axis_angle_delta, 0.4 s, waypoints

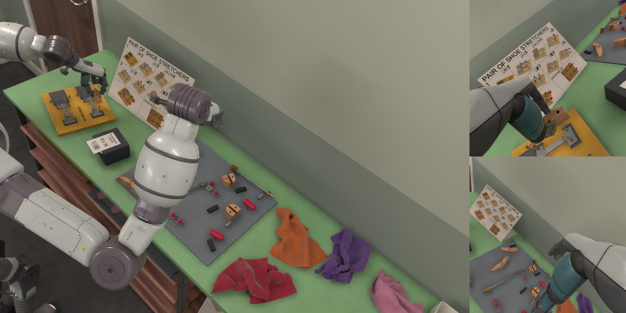R 466 -672 459, 0 0 -100, 100 0 0, 119, tips 21 -14 152, 30 130 154, 6 130 155. L 730 -12 136, 1 -2 -100, -81 59 -2, 10, tips 23 -36 153, 24 -76 155, 9 -56 78. Base. Camera -275 -1051 1303, 64 22 -74, 46 -88 13

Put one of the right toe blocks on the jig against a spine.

right position: 0.0 0.0 0.0; rotation: -0.69 0.72 -0.02 0.1
left position: 7.4 10.8 -2.8; rotation: 0.07 -0.08 0.99 3.5; gripper: 0.0; thumb: 0.4 -2.0 -0.6; index: 0.3 1.9 -0.6; middle: 0.0 0.0 0.0
base: 0.0 0.0 0.0
